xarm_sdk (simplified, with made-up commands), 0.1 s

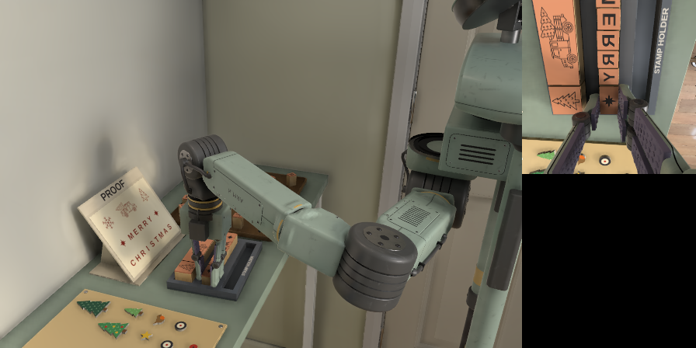R 607 235 40, 0 0 -100, -99 -17 0, 21. Base. Camera 170 936 633, 38 -82 -42, -91 -42 0
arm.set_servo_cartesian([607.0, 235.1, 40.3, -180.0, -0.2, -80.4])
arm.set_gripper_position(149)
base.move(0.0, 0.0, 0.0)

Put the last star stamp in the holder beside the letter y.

arm.set_servo_cartesian([607.0, 235.1, 40.3, -179.8, -0.2, -80.4])
arm.set_gripper_position(222)
base.move(0.1, 0.0, 0.0)
